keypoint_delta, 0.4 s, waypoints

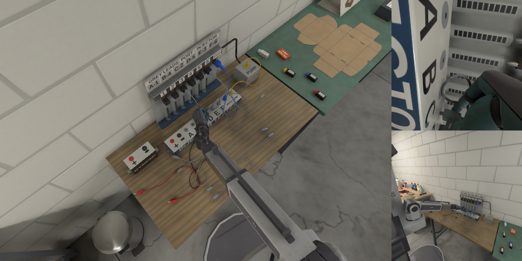R 35 1099 621, 54 52 66, -72 -12 68, 0, tips 15 39 122, 16 63 122, 7 33 70, -8 29 64, -17 30 56. Base. Camera 1949, -2 90 43, 100 2 0

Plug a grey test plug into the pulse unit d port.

R501507500502497500502498500t506535479i507463483m500500501r500500498l501501501 B500500500
